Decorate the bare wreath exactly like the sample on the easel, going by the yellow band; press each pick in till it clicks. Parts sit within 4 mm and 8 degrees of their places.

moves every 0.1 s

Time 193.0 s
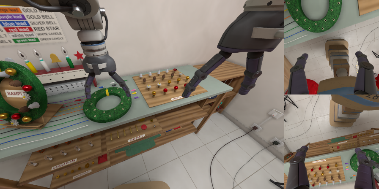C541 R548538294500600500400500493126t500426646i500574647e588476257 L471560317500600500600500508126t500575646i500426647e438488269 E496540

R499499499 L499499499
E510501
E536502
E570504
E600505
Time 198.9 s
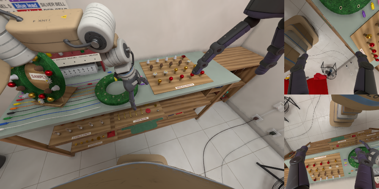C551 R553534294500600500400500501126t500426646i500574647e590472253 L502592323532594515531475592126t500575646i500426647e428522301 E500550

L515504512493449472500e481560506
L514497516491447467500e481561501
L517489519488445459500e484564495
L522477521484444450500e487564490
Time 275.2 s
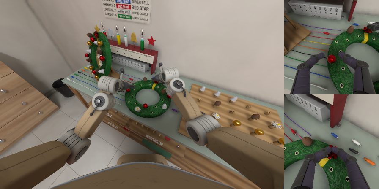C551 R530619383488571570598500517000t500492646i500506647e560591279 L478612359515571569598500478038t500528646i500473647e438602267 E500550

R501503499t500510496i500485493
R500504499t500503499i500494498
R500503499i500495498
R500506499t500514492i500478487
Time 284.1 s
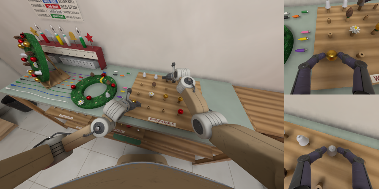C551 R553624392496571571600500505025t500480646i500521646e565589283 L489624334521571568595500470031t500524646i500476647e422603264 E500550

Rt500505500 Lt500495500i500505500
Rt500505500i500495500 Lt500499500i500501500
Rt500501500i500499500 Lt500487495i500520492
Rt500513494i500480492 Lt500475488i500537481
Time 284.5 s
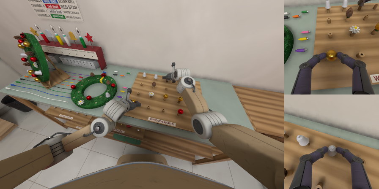C551 R553624392496571571600500505020t500482647i500519647e565589283 L489624334521571568595500470025t500521646i500479646e422603264 E500550

Rt500525487i500463480 Lt500466481i500547470
Rt500533480i500454468 Lt500467482i500545472
Rt500531481i500455469
R500497499t500532481i500455469 L500497499
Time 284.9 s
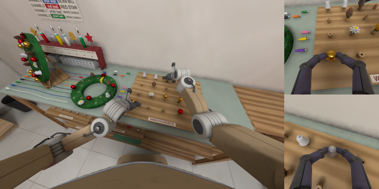C551 R553624392496571571600500505016t500485645i500517646e565589283 L489624334521571567595500470023t500520645i500480646e422603264 E500550

R500492498t500531482 L500492499
R500486498i500454469 L500486499
R500483499 L500481498
R500480499 L500477498
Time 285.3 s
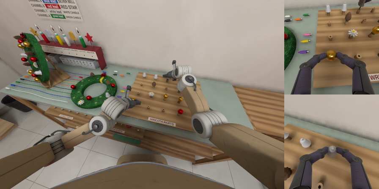C551 R553619392496571571600500505015t500485645i500517646e565588283 L489618334521571568595500470023t500520645i500480646e422602266 E500550

R500473499 L500470499
R498466498 L500464501
R488467495500498500500 L497469505
R476472491500496500500 L494479510500499500500
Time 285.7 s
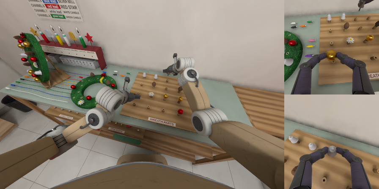C551 R550607391495570571600500507015t500485645i500517646e565586285 L488606336521571568595500470023t500520645i500480646e425599271 E500550

R463482487500495500500 L492488514500498500500
R455492484500494500500 L490495517
R453498482499493500500e488502496 L490498517500498501500
R455499483499493500500 L491499515
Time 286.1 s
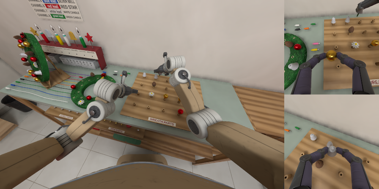C551 R532604384489571570599500516015t500485645i500517646e560587284 L485604343519571567596500472023t500520645i500480646e430600270 E500550

R465499487500495500500 L494498509501498500500
R475499491500496501500
R487498494 L500498499
hold
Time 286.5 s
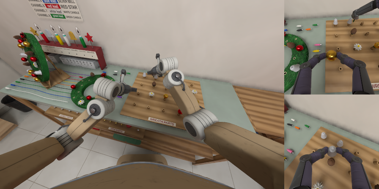C551 R523604381486571569598500520015t500485645i500517646e557587283 L483604345519571568596500474023t500520645i500480646e430600271 E500550

hold
hold
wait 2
B502507504
B505519512
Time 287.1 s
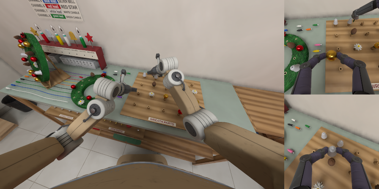C551 R523604382485571569598501520015t500485645i500517646e555587283 L483604345518571568596500474023t500520645i500480646e429600271 E500550

B509532521
B512544529
B514554536
B515559539
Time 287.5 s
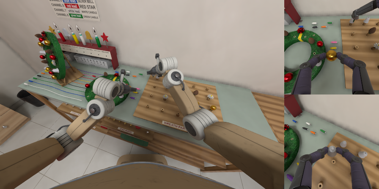C551 R522604382485571569598500521015t500485645i500517646e556587283 L483604345519571568597500474023t500520645i500480646e429600270 E500550

B515561541
B516562541
B515556537
B513548531
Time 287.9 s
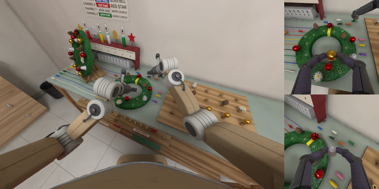C551 R523604381486571569598500520015t500485645i500517646e557587282 L484604345519571568596500474023t500520645i500480646e431600270 E500550

B509537524
B506525516
hold
hold
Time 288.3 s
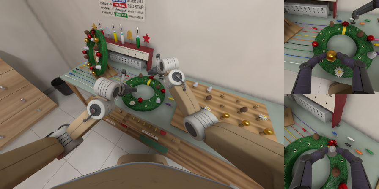C551 R524604381486571569598500520015t500485645i500517646e558587282 L484604345519571568596500474023t500520645i500480646e431600271 E500550

hold
hold
hold
hold
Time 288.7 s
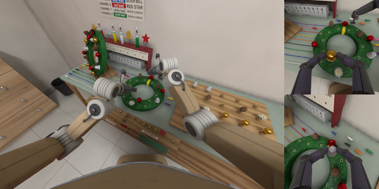C551 R523604381485571569598500520015t500485645i500517646e556587282 L483604345519571568596500474023t500520645i500480646e430600270 E500550

hold
R501500499 L501500499
R500507500t500530483i500454468 L501507499
R499515501 L501515500500499500500
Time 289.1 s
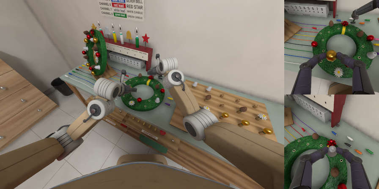C551 R523605382485571569598500520015t500485645i500517646e556587282 L483605345519571568596500474023t500520645i500480646e430600270 E500550

R499521501 L501520500
R500524500 L500523499
R500522499 L500520499
R501517499501500500500 L500516499
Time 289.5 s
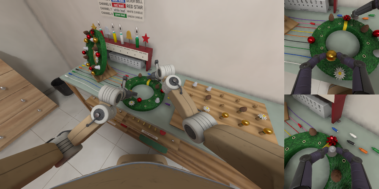C551 R523615382485571569598500520015t500485645i500517646e556589280 L484615346518571568597500475023t500520645i500480646e430603265 E500550

R501509499 L501509498
L501503498
hold
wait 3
R499498499
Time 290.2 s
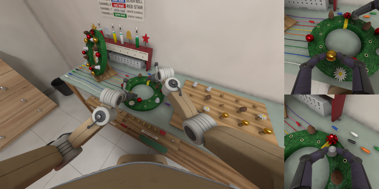C551 R523617383485571569598500520015t500485645i500517646e556590280 L484617345518571568597500474023t500520645i500480646e430604264 E500550

hold
hold
hold
R501499499 L500499499
hold
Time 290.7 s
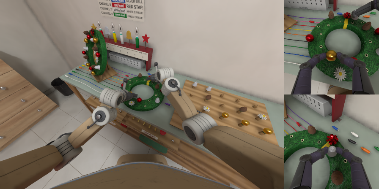C551 R522617383485570569598500520015t500485645i500517646e556590280 L484617346518571568597500475023t500520645i500480646e430604264 E500550

R501500498 L500500499
R501501498 L500501499
R500502499 L500502499
R500502499 L500502498
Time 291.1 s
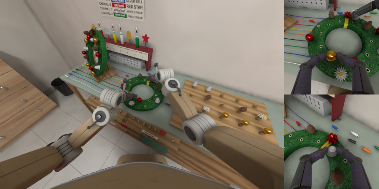C551 R523618383485571569598500520015t500485645i500517646e556590280 L483618346518571568597500475023t500520645i500480646e430605263 E500550

R500501499 L500501498
R501502498 L501501499
L501501499
hold
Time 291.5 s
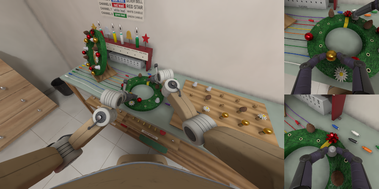C551 R523620383485571569598500520015t500485645i500517646e556590279 L484619346518571568597500474023t500520645i500480646e430605262 E500550

R500499499
hold
hold
R500501499 L500501499
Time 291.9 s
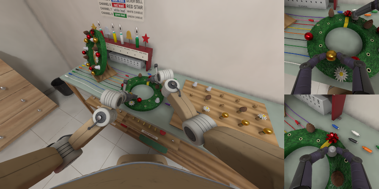C551 R522620383485571569598500520015t500485645i500517646e556590279 L483620346518571568597500474023t500520645i500480646e430605262 E500550

R500506499 L500506499
R500510499 L500511499
R501510498 L500512499
R501508498 L500510499
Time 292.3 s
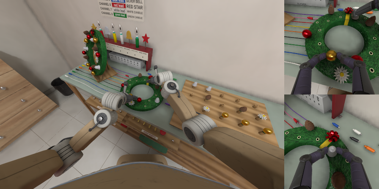C551 R522623383485570570598500520015t500485645i500517646e556591279 L483623346518570569597500474023t500520645i500480645e431606260 E500550

R501508498 L500510498
R501509499 L500509499
R501509499
R501510498
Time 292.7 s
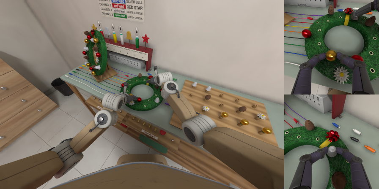C551 R522624384485569570598500521015t500485645i500517645e555591280 L484624347519570569597500475023t500519645i500480645e432607260 E500550

hold
Rt500531481i500455470
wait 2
R502506499t500517493i500474489 L500505499t500483493i500526489
R502504499t500500501i500499500 L500502499t500499500i500501500
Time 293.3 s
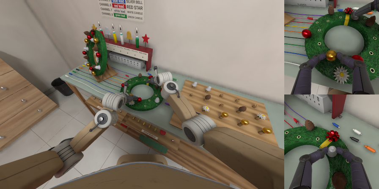C551 R522623384485570570598500521016t500485645i500518646e556591280 L484624347518570569597500475024t500520645i500479645e432607260 E500550

R501503499t500498500i500502500 L500502499t500502500i500498500
R501502499t500496500i500503500 L500500499t500504500i500497500
R501491498t500492499i500507500 L500490498i500497500
R502479497t500491500i500508500 L500478499
